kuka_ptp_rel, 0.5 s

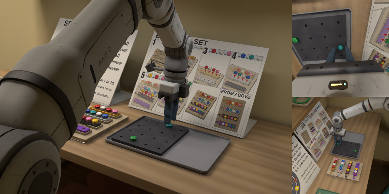R joints -32 55 64 0 61 97, 643 367 43, -1 0 -100, 91 42 -1, 29. Torso joints 443. Camera -9 -343 419, 58 75 -31, 80 -59 8

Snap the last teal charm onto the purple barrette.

PTP_REL {A1 0.01, A2 1.45, A3 -0.16, A4 0.00, A5 -1.28, A6 -0.01}
